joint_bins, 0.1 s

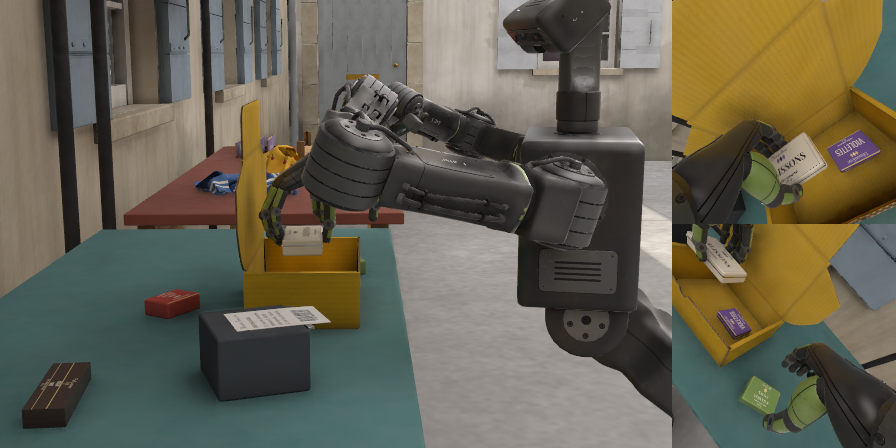R joints 97 57 -75 128 -98 76 -138, 409 -143 103, 1 0 -100, 85 52 1, 75, tips 15 2 125, 21 91 126, 3 91 125, -13 91 122, -27 90 109. L joints 106 42 -80 126 75 -103 92, 418 135 123, 0 0 -100, -98 -21 0, 54, tips 16 -10 124, 21 -79 126, 4 -78 126, -13 -78 122, -27 -74 109. Torso joints 233. Base. Camera 45 1443 390, 23 -96 -18, -97 -24 -1

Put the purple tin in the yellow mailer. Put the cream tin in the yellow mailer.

126 129 127 129 126 127 128 198 128 128 128 128 128 128 128 128 128 128 128 128 128 128 128 126 128 127 129 126 129 129 104 128 128 128 128 128 128 128 128 128 128 128 128 128 128 128 128 128 128 128
